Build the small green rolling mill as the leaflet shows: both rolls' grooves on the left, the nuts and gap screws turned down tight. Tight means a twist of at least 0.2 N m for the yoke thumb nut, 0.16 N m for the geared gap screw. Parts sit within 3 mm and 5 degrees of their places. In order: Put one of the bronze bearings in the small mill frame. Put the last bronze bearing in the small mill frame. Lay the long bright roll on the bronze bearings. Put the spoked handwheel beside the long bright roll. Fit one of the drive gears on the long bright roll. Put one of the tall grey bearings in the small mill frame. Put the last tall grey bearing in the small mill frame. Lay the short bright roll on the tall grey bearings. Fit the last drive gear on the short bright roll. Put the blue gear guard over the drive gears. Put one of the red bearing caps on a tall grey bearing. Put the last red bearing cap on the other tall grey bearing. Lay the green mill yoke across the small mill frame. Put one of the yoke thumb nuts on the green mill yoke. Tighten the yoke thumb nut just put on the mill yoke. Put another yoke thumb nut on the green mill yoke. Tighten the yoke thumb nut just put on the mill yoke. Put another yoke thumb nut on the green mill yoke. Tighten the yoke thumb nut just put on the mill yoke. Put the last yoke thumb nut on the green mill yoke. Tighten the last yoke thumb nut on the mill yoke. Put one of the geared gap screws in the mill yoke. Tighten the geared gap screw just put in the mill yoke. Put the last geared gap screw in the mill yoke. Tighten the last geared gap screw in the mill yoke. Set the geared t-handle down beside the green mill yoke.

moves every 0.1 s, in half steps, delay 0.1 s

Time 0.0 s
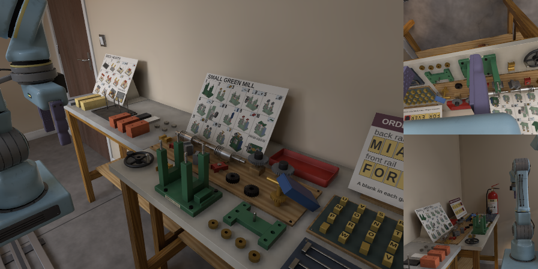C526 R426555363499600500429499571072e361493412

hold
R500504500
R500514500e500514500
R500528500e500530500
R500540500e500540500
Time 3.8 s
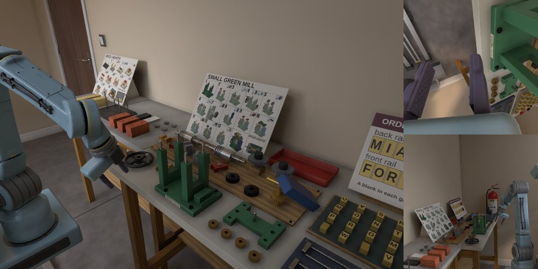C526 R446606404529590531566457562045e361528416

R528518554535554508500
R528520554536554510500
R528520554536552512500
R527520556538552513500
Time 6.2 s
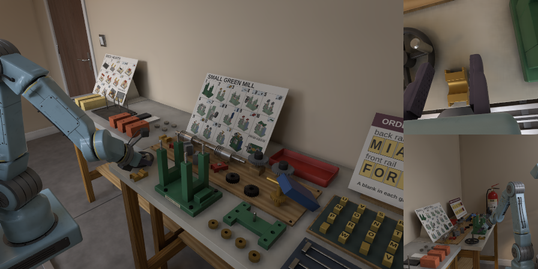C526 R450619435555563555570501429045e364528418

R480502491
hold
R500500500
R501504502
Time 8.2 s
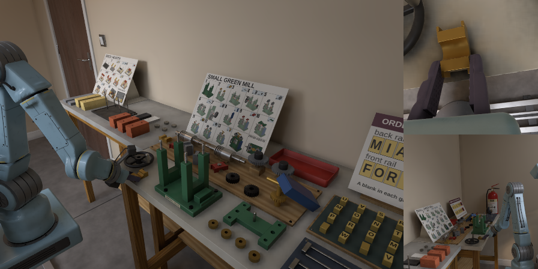C526 R444632434555563555570502428031e373530415

hold
R500468500
R502432499
R509402498
R519384495
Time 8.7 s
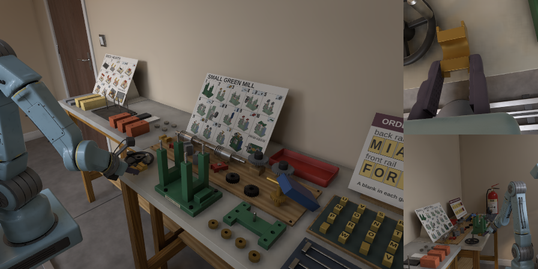C526 R445619433555563555570502428031e361528418

R522378492500498500500
R524376491
R527378492
R531382491
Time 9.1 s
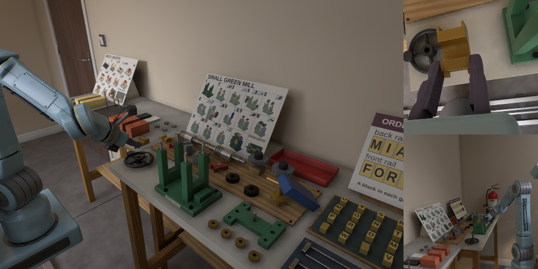C526 R450592431554564555570502429031e349527421

R553400483
R578426473
R598472465
R598518465502498499500
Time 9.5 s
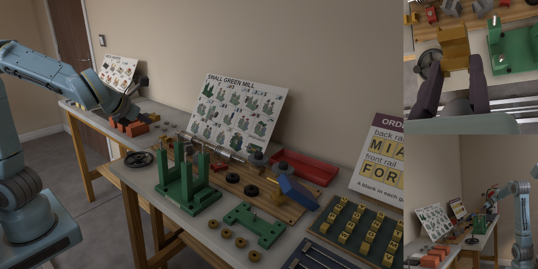C526 R466577426554564555570502429031e360528418

R567570477
R528598490e551512477
R504570499
hold
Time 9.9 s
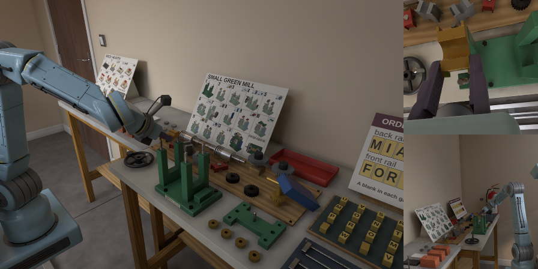C526 R475592423554563556571502429031e373530413

R497502503
hold
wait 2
R500502500
R499506498
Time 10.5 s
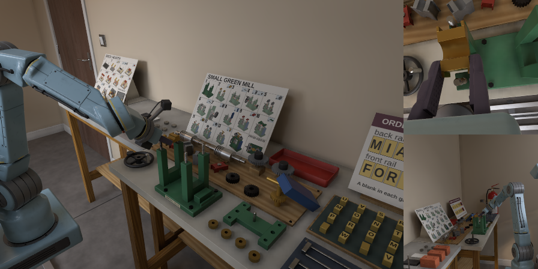C526 R475592423554563556571502429031e373530413

R499510498
R499510498500502500500
R500510500
R500510500
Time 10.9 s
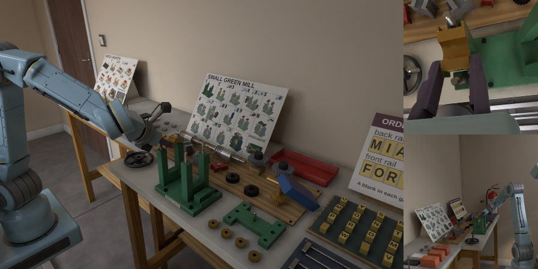C526 R475595423554564555570502429031e374530413

R500510500
R499510498
R499510498
R500510500
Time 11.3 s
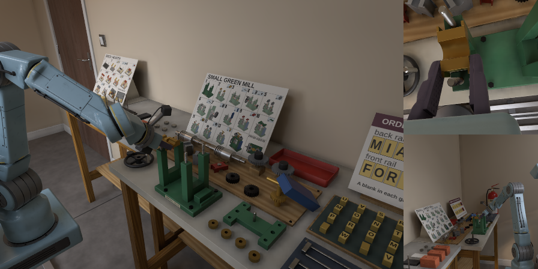C526 R475597423554563555570502429031e374531413

R500510500
R498510501
R498510501
R500510500
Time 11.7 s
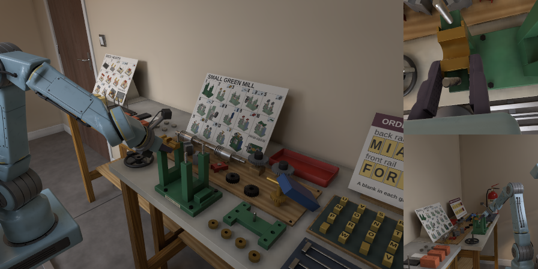C526 R475599423554564555570502429031e375531413

R500510500
R499510498
R499508498
R499510498
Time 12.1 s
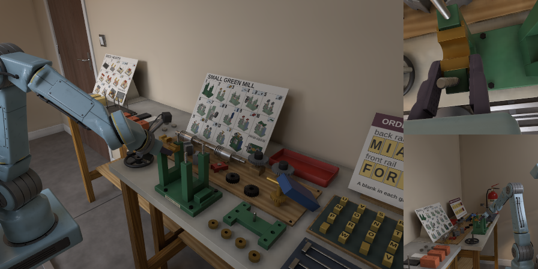C526 R475602423554564555570502429031e376531412

R499510498
R499510498
R499510498
R497510500
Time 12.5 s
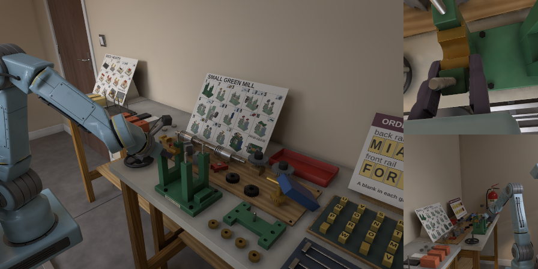C526 R475604423554563555570502429031e377531412

R499510498
R499510498
R499510498
R497510500
